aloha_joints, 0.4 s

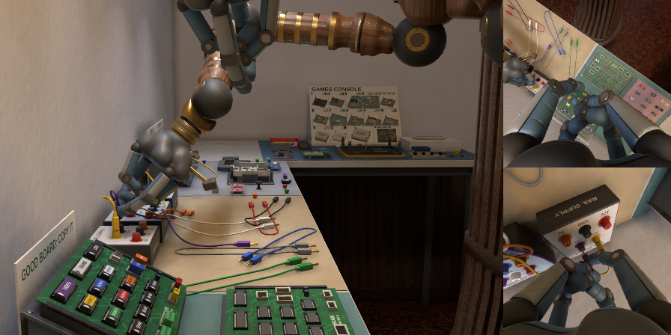R joints 23 98 -113 109 43 -56 82, 765 52 97, 63 21 -74, 65 38 66, 0, tips 0 20 149, 12 3 175, 0 -24 108, -13 -1 176. L joints 73 102 -74 105 128 -101 26, 539 366 363, -22 -30 -93, -96 26 14, 0, tips 0 -20 149, 20 0 179, 0 24 108, -20 0 179. Torso joints 305. Base. Camera 581 1174 383, -6 -98 -18, -100 6 0
[1.279, 1.773, -1.295, 1.834, 2.230, -1.768, 0.454, 0.00, 0.000, -0.020, 0.149, 0.020, 0.000, 0.179, 0.000, 0.024, 0.108, -0.020, 0.000, 0.179, 0.403, 1.714, -1.974, 1.909, 0.746, -0.981, 1.426, 0.00, 0.000, 0.020, 0.149, 0.012, 0.003, 0.175, 0.000, -0.024, 0.108, -0.013, -0.001, 0.176, 0.305, 0.000, 0.000, 0.000]

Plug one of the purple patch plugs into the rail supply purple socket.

[1.278, 1.773, -1.296, 1.833, 2.229, -1.768, 0.453, 0.00, 0.000, -0.026, 0.142, 0.020, 0.000, 0.179, 0.000, 0.026, 0.114, -0.020, 0.000, 0.179, 0.402, 1.708, -1.976, 1.905, 0.742, -0.979, 1.425, 0.00, 0.000, 0.026, 0.142, 0.000, 0.001, 0.167, 0.000, -0.026, 0.114, 0.001, 0.001, 0.167, 0.305, 0.000, 0.000, 0.000]
